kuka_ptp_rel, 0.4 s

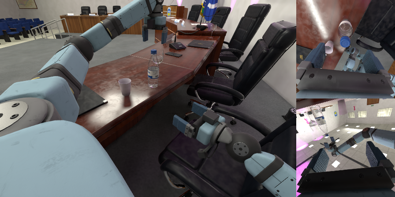R joints 63 3 -82 96 -82 10 -34, 436 283 993, -8 100 0, -100 -8 0, 94. L joints 95 67 -68 72 83 -115 -153, 593 663 1147, 0 0 -100, 41 -91 0, 94. Torso joints 215. Camera 120 71 1303, 49 67 -57, 81 -59 0

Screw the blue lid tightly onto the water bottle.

R: PTP_REL {A1 -0.02, A2 -0.04, A3 0.02, A4 -0.06, A5 0.03, A6 0.04, A7 -0.04}
L: PTP_REL {A1 9.42, A2 -0.83, A3 -9.87, A4 -2.32, A5 3.37, A6 0.03, A7 -0.57}
L: GRIP(94.0)
